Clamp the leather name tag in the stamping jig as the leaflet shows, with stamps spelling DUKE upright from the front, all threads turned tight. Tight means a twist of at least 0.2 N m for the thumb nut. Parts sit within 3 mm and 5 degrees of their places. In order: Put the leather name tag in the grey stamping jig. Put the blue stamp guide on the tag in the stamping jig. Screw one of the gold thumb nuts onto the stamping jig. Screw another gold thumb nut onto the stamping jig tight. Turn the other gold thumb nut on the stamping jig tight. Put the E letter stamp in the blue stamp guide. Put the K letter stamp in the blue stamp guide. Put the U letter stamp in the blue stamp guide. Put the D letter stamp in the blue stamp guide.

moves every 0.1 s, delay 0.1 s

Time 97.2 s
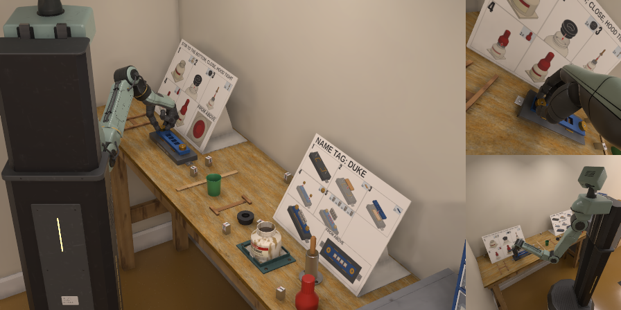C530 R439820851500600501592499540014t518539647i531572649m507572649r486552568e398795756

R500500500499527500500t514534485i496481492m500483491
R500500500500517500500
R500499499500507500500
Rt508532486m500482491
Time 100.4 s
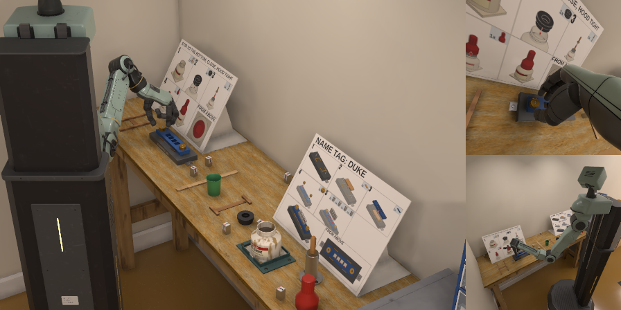C530 R438813848500600500599500512034t520530648i531582650m508582650r486548580e398792763

R494495472500484500500
R493500471500484500500
R494502473500485500500
R495503478499488500500
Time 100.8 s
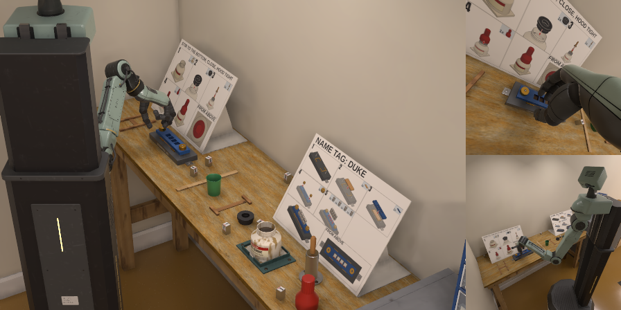C530 R436810836501600501593499536034t520530648i531582650m508582650r486548580e397798748

R497503485499492501500
R498502491500495501500
R499501496
hold
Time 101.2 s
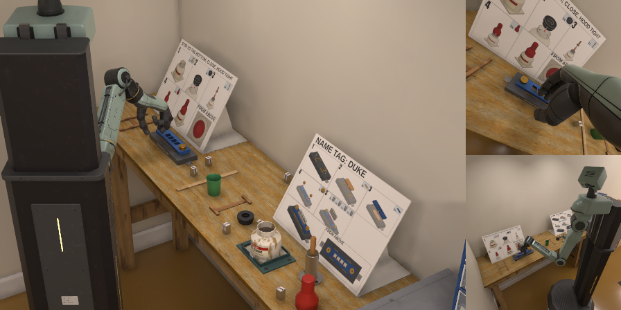C530 R434811829500600501587500549034t520530648i531582650m508582650r486548580e396801739

hold
B497500500
B488500500
B477500500
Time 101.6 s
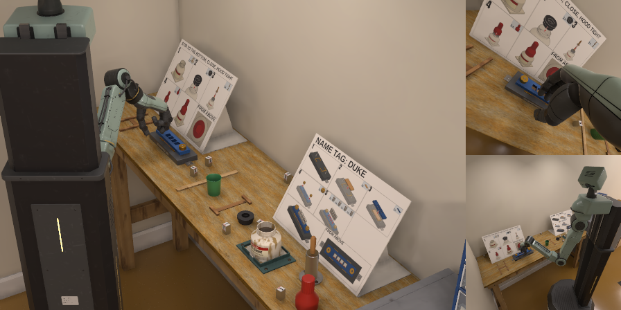C530 R434811828500600500587500549034t520530648i531582650m508582650r486548580e396801739

B465500500
B456500500
R500499498500499500500 B449500500
B447500500
